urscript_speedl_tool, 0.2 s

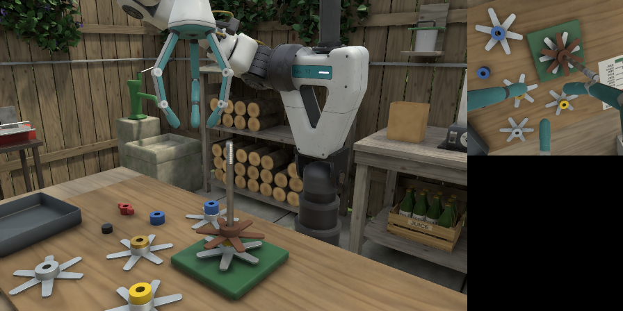R -69 120 596, 0 98 -21, 6 -21 -98, 54, tips 0 -33 200, 28 17 199, -29 16 200. Base. Camera 376, 0 29 96, 100 1 0

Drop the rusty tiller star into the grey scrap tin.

speedl(in_tool([0.146, 0.131, 0.035, -0.13, -0.01, 0.15]), a=5)
rq_move(177)
set_thumb([0.000, 0.000, 0.000])
set_index([0.000, 0.000, 0.000])
set_middle([0.000, 0.000, 0.000])
set_base([0.000, 0.000, 0.00])
